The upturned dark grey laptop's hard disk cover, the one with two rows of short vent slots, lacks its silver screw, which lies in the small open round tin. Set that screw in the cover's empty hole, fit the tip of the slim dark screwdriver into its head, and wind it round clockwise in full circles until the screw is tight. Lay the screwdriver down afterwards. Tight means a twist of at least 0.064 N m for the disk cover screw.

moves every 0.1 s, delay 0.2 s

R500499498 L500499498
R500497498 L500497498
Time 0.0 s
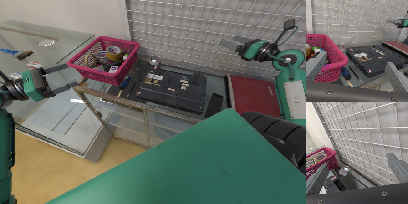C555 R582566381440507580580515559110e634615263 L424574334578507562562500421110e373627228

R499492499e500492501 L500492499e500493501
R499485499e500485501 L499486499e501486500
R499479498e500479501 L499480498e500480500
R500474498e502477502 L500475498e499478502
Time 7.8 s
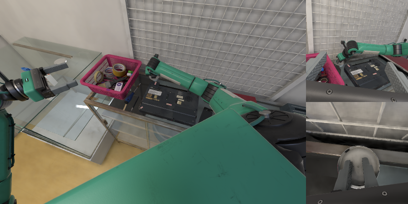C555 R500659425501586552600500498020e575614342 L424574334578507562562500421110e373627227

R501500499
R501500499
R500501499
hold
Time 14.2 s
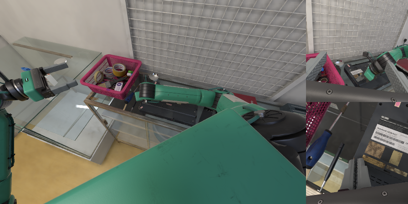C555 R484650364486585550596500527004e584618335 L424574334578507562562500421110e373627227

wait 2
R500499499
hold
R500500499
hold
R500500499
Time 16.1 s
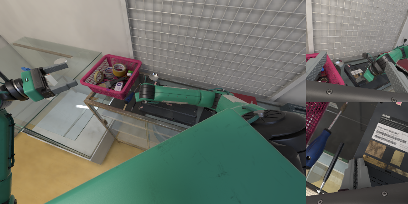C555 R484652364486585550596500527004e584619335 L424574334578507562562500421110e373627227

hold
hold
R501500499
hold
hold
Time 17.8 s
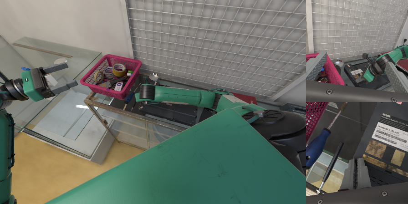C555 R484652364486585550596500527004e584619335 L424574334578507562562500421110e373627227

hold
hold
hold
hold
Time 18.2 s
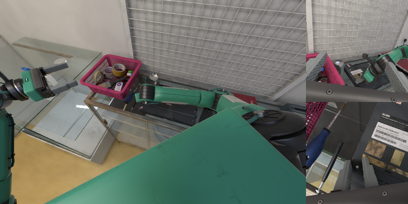C555 R484652364487585550596499527020e584619335 L424574334578507562562500421110e373627227

R501483497 L511513505495496505480
R501467495499499501509 L522527511489493509460
R501456494497497501500e499475520 L526532513487492511500
R502453494494495500519e499469524 L526532513487491511469
R506451493492493499500e500472519 L525532512487491512500
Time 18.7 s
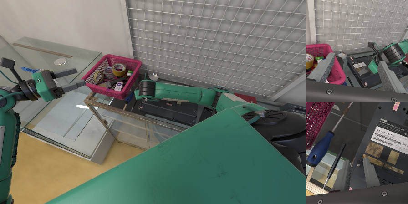C555 R484641362485586548596501529029e584614339 L431583338572523566568497427070e371624229

R511452489490491499500 L525532512487491512480
R521459484489490500500 L524531511488491511500
R531467479488490501500 L524531511488491511494
R539475475489490501500 L525531511487491512500e519501533
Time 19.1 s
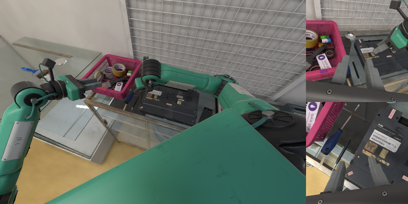C555 R489621358480592534591505540043e587603345 L442598343557547567578496437029e373622238

R542480474490490501500 L525531511488491512500
R543482474490490501500 L524530511489490512500
R543482474489490501500 L522530510489490511500
R542482474489490501500 L522530510489490511500
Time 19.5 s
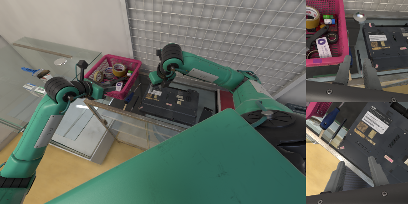C555 R506612347475596516584513552043e606594339 L452611349538567564586500449023e382623252

R539483475490491501500 L521530509488490512500
R524489484494495500500 L519528508489490512500
L517527507489490511500
R499499499499500500500 L515528506491492509500e519490524
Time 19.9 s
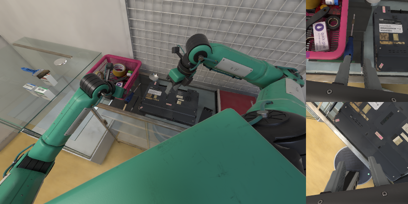C555 R521605339473596501578522559043e624581329 L461625354516582555592508461023e393622266

L514530506494494506500e506483521
L509536503497496503500e499488510
L505538500499499501500
L501525498
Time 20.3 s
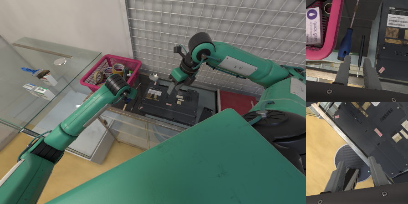C555 R521605338473596499577522559043e624580328 L467639356502588547594514469023e397617273

L500509498
L500500499
hold
hold
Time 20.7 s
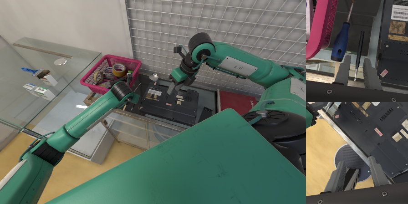C555 R521605339473596500577522559043e624581328 L468646356502588547594514469023e398619272

hold
L499498498
R499500497 L499497497
hold
hold
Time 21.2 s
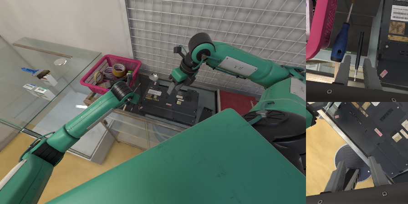C555 R521605339473596500578522559043e624581328 L467646356502588547594514469023e397619272

hold
L500516504
L501532508
L501536507
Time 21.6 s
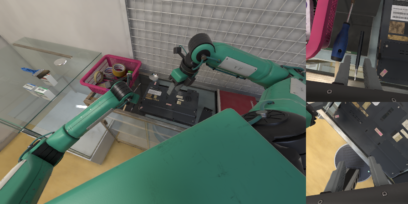C555 R521606338473596500577522559043e624581328 L468648357503588547594514469023e398619271

L501528505500500500500
L501516501
hold
hold
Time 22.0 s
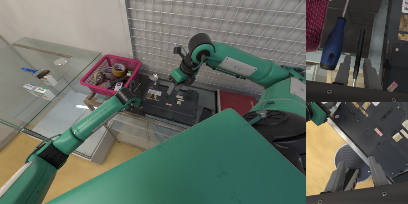C555 R521606338473596500578522559043e624581328 L468660360502588547594514469023e400623270

hold
L499499499
L499501499
L499502499
L500502499
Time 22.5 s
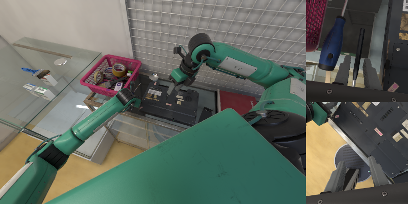C555 R521606338473596500577522559043e624581328 L468661360502588547594514469023e400623269

L500501498
L500501498
L500499499
hold
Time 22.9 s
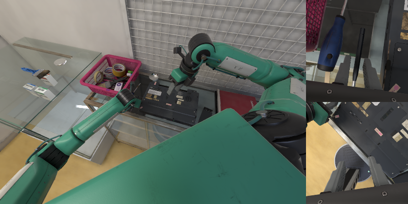C555 R521606338473596500577522559043e624581328 L468661360502588547594514469023e400623269

hold
L499499498
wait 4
L500498499500500500476
hold
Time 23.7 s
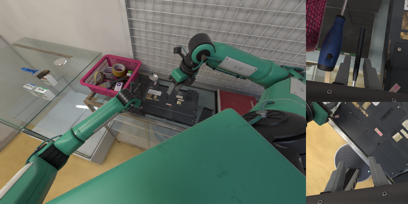C555 R521606338473596500578522559043e624581328 L468661360502588547594514469023e400623269

hold
hold
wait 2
L499484497503501498500
L500470495506502496500
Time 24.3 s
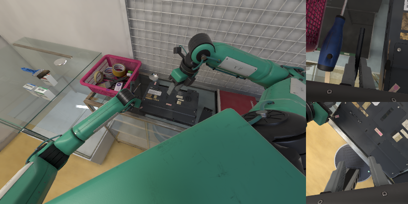C555 R521606338473596500578522559043e624581328 L468661360502588547594514469008e400623269

L499464493509504494500
L499465492512505492500
L498469493514505490500
R496499500499499500500 L498475494514506490500
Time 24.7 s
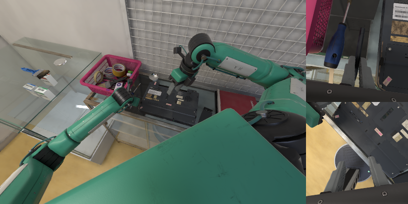C555 R521606338472596500577522559043e624581328 L468649358510583555594511466008e393622265

R482500509495495502500 L498480496514506491500
R465500518490490503500 L498483498514505491500
R456501523487487504500 L498486499515505490500
R455501523487487504500 L497486499515506490500
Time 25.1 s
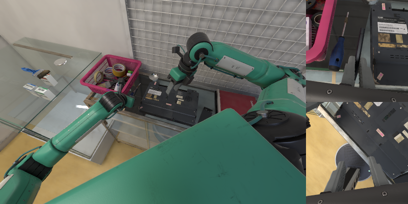C555 R518606340471596496575525561043e621584331 L467640357524569568592506461008e387624259

R456500523488489505500 L497485497514506491500
R455500524490490505500e451509523 L498484495514506491500
R455501525491491505500e453500523 L498483495515505490500
R455501527491491505500e451500520 L497484496515505490500e496508479
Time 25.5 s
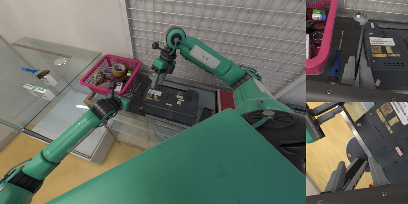C555 R497606352468590469560544567043e593596345 L467633356540547579589502454008e382627245

R454501528491491506500e447501517 L497484497514506491500e499509480
R456503524492492505500e453493515 L496486497513505491500e500507483
R469513507496496503500e473496508 L497491497509503494500e500504490
R482523490
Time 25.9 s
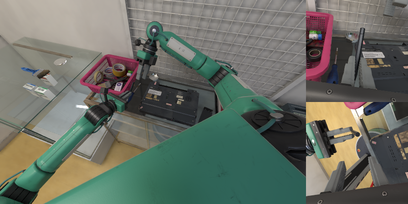C555 R478607364467582452546558567043e572595353 L466627355552524582585500447008e382631236

R491526482
R492522483
R493517488
R494512491500500500500
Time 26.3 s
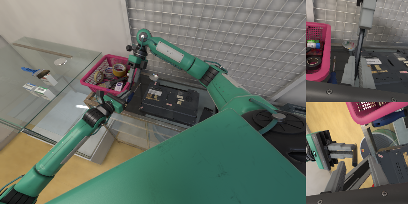C555 R470616361467580450544560567043e570599352 L465625354554517583584500445008e382632235

R497506495
hold
R501499499
hold
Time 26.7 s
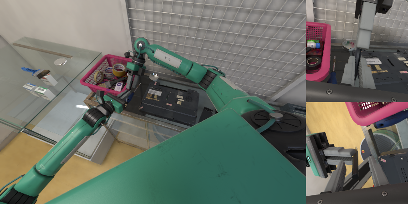C555 R468621358467580450544560567043e570601351 L465625354554517583584500445008e382632235

hold
hold
hold
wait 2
R498500498500500500491
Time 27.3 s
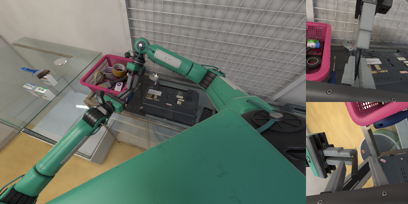C555 R468621358467580450544560567043e570600351 L465625354554517583584500445008e382632235

R496501497500500500481
R496501496
R498501497
L501500499
hold
